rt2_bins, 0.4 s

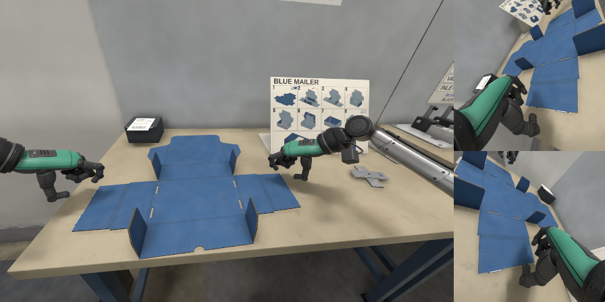R 600 -272 40, 9 11 -99, 56 82 14, 29, tips 16 16 107, 16 77 108, 6 43 74, -10 40 66, -22 39 60. L 596 271 42, 8 -11 -99, -57 81 -14, 29, tips 16 -16 107, 16 -78 107, 6 -43 74, -10 -40 66, -21 -39 59. Base. Camera 224 -16 377, 83 -16 -53, -16 -99 5

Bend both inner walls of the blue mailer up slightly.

0 128 125 115 128 128 128 178 128 128 128 128 128 128 128 128 128 128 128 128 128 128 128 128 125 116 128 128 128 177 128 128 128 128 128 128 128 128 128 128 128 128 128 128 128 128 128 128
